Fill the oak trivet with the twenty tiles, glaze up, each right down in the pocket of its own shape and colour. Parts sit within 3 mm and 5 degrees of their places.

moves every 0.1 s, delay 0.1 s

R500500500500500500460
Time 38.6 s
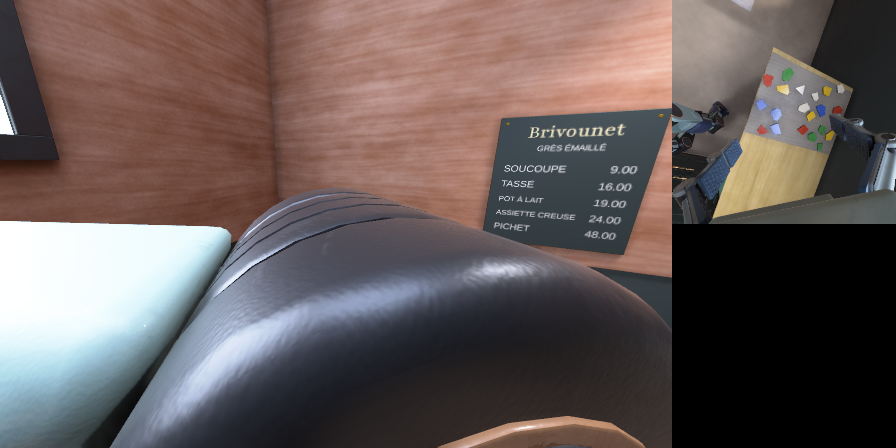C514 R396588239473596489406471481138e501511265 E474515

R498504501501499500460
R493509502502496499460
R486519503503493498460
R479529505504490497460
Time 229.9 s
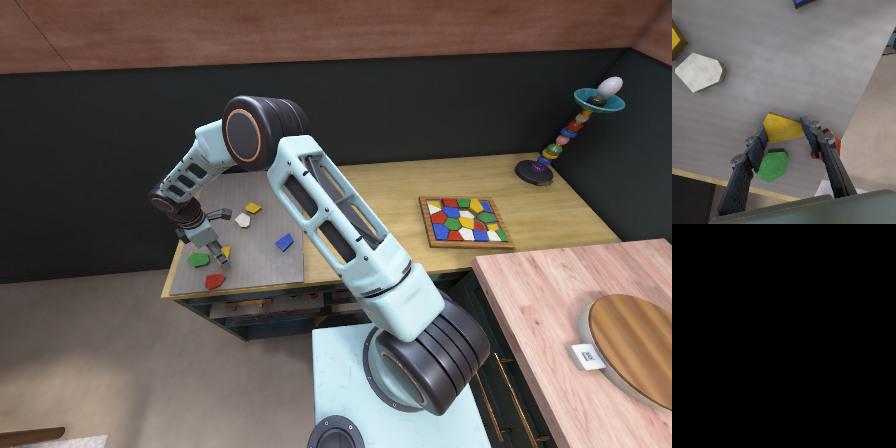C553 R407667344500600501562500421059e477546325 E494554

R516483505500506500500
R529486510500510500500
R542490513500513500500e529478504
R552494515500517500500e533477505
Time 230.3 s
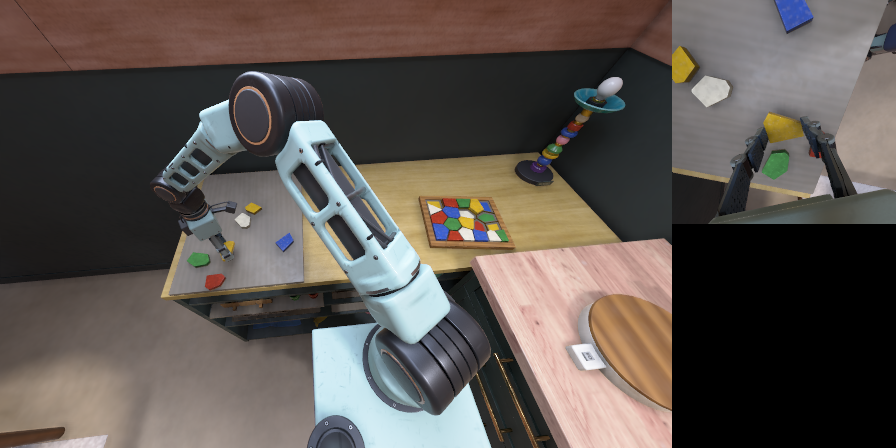C553 R414660347500600501554501416059e483538325 E494554

R557496517499520500500e533477503
R560499518499521499500e532479501
R561500519500520499500
R561500519500520499500
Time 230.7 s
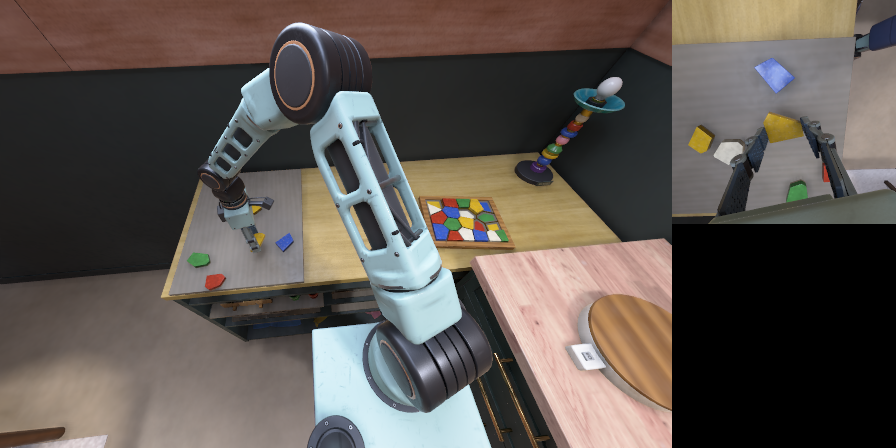C553 R438658354500600501529501404059e497528326 E494554

R560500518499520500500
R561500519500521499500
R561500519500521499500
R560500518500520499500
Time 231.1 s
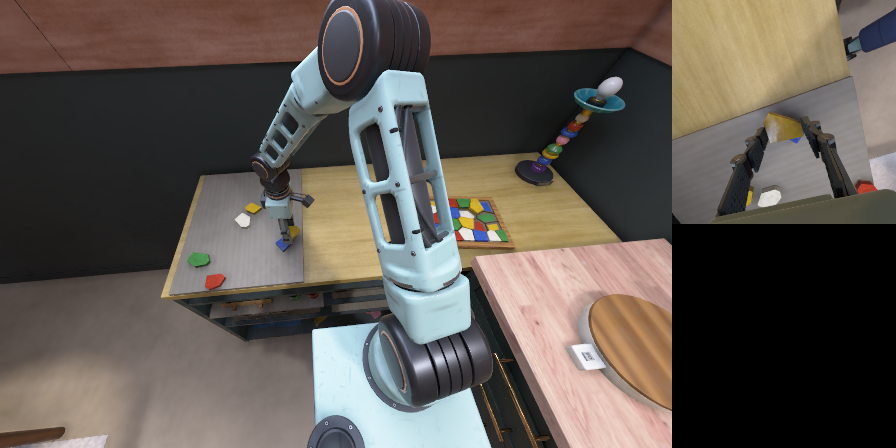C553 R465658362500600501498501400059e511522326 E494554

R561500519500520500500
R560500519500520500500
R561500519500521499500
R560499519500521499500
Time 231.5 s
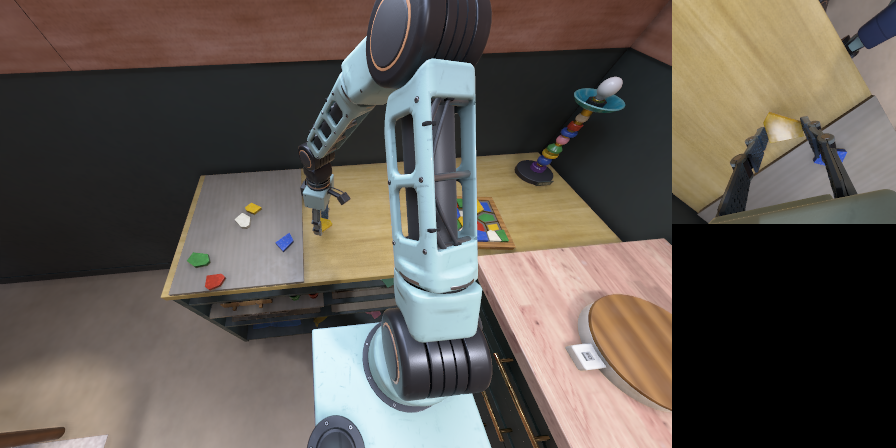C553 R491658370500600501468500405059e523519325 E494554

R561500519500521499500
R560500518500520500500
R560500519500520500500
R561500519500520500500
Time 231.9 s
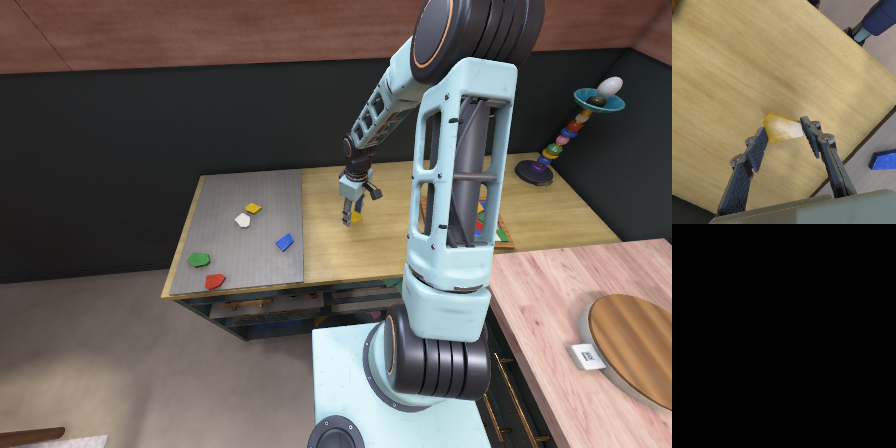C553 R518658378500600500440500420059e535519326 E494554

R560500519500520499500
R561500519500520499500
R560499518500520499500
R561500518501521500500
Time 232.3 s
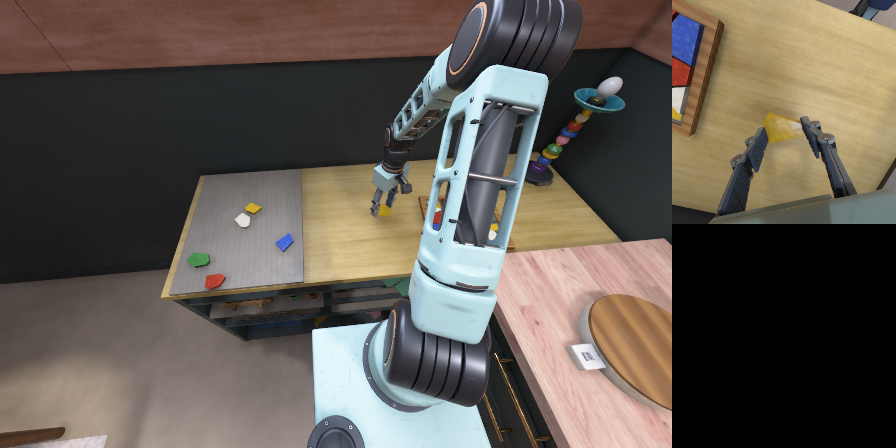C553 R544658386500600499419500442059e546523328 E494554

R559500519501521500500
R561500519500521499500
R559500519500520499500
R553500516501518499500
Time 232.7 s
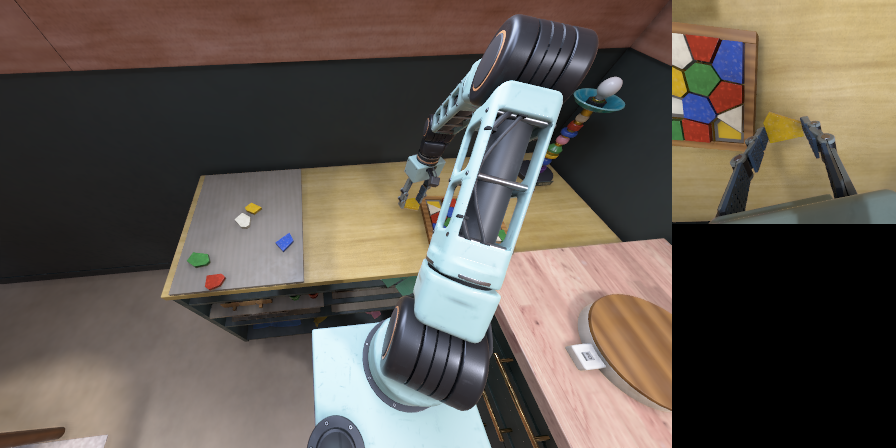C553 R571658394500600499404500471059e557530331 E494554

R546501514501515500500
R535502511501511500500
R525504508500508499500
R514505504500505499500
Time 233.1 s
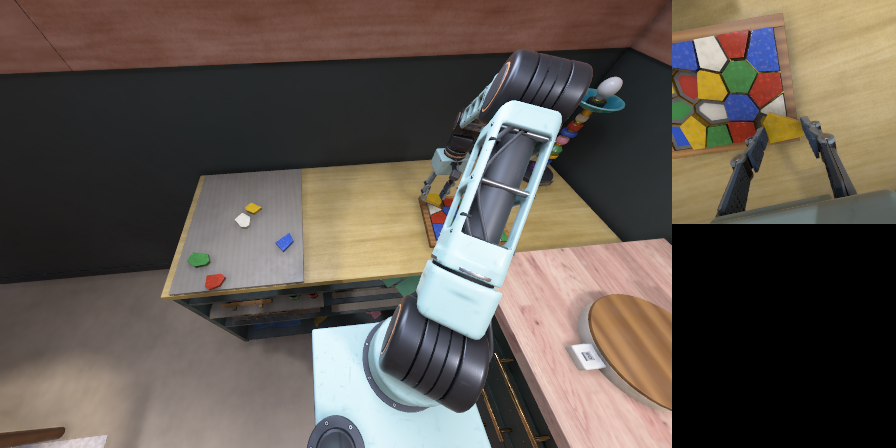C553 R591659400500600499400500493059e565538333 E494554

R507506502501503499500
R503505501
R500504500500500500500
hold
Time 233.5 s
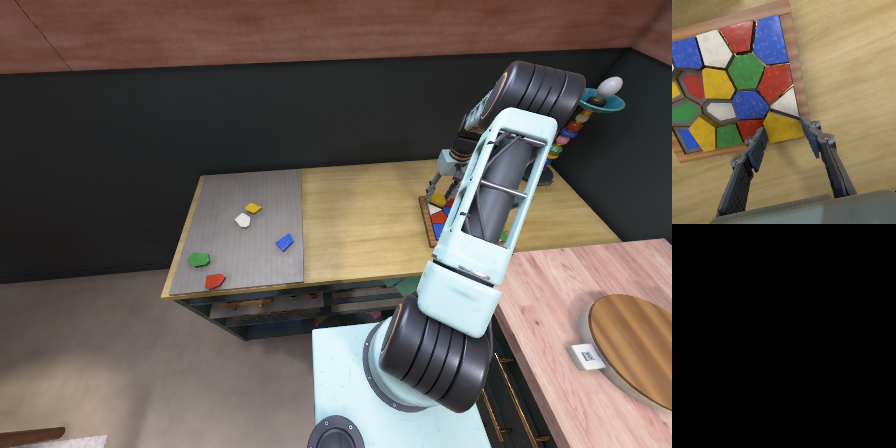C553 R595661402501600500400501499059e566541335 E494554

hold
hold
hold
R500503501
R500507501499500501500
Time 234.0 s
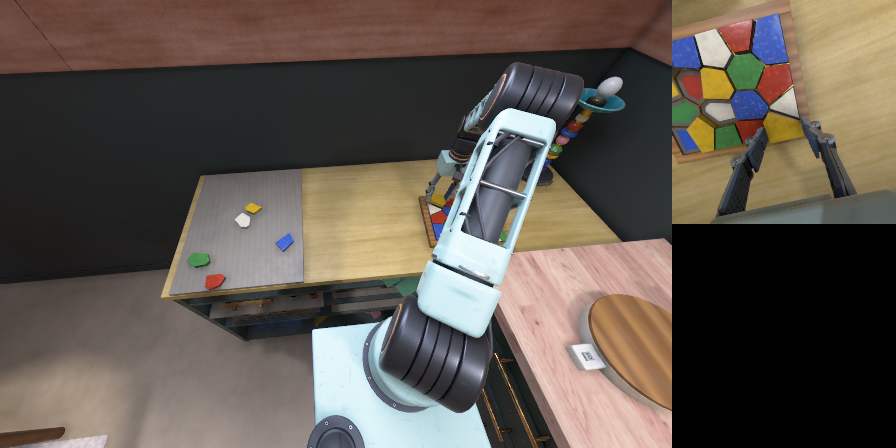C553 R595662402501600500400501499059e567542335 E494554

R500508500
R500507500
R500504500
R500503500
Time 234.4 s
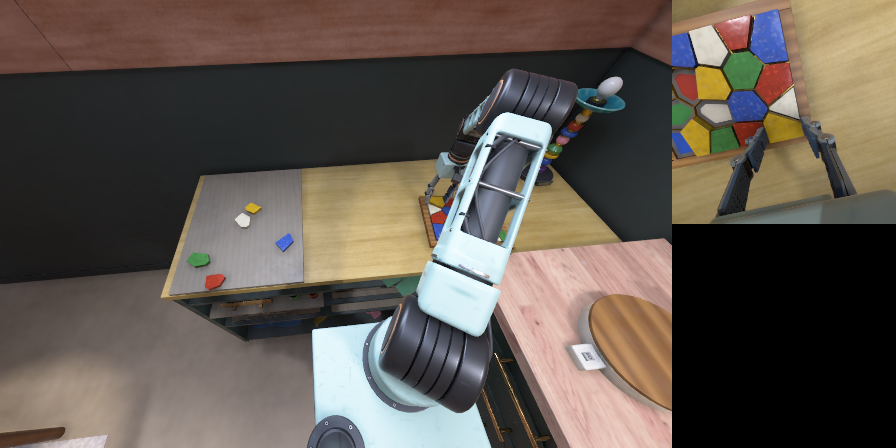C553 R595665402500600499400500499059e567544336 E494554

hold
hold
R500500500500500500510
R500500500500500500509
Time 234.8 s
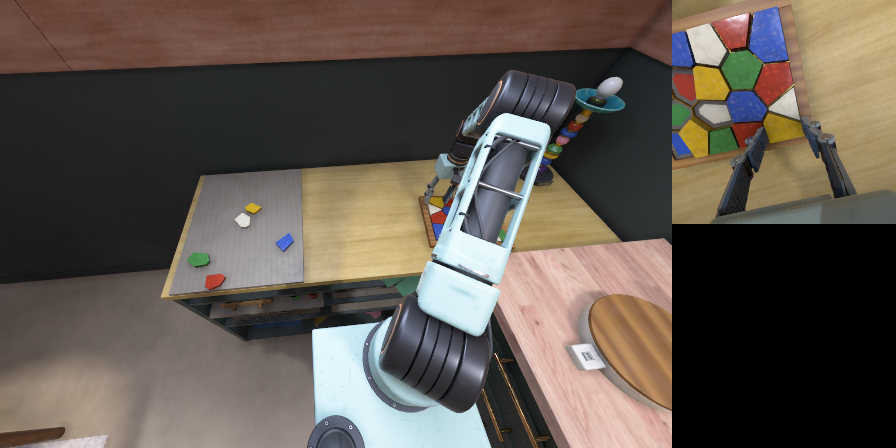C553 R595666402500600499400500499059e567545336 E494554

hold
hold
hold
hold
R500495500
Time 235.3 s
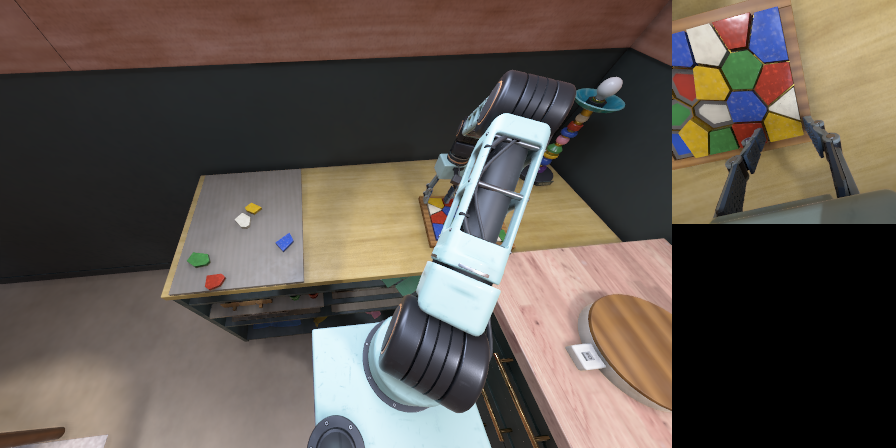C553 R595666402500600499400500499068e567545336 E494554

R499489500
R492485498
R484486495500499500500
R472489491500497500500
